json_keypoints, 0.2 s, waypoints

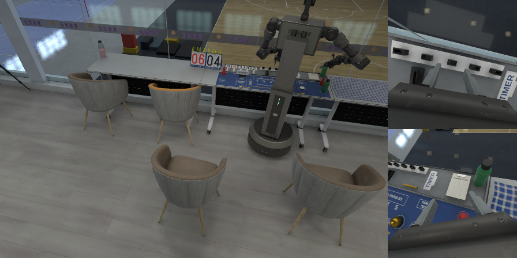R 419 -312 961, 53 47 -71, 67 -75 0, 76. L 471 187 850, 25 6 -97, 26 -97 1, 54. Base. Camera -2431 -204 2269, 66 35 -67, 47 -88 0
{"right": {"points": [356.1, -368.3, 1046.3, 387.4, -276.2, 961.2, 451.4, -347.9, 961.4]}, "left": {"points": [441.0, 179.2, 965.6, 480.4, 150.8, 849.8, 461.2, 222.3, 849.4]}, "base": [0.0, 0.0, 0.000]}

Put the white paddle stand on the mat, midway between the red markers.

{"right": {"points": [356.6, -368.1, 1046.1, 387.7, -276.0, 960.9, 451.8, -347.7, 961.1]}, "left": {"points": [445.3, 179.2, 957.4, 484.9, 150.8, 841.7, 465.8, 222.3, 841.3]}, "base": [0.0, 0.0, -0.001]}
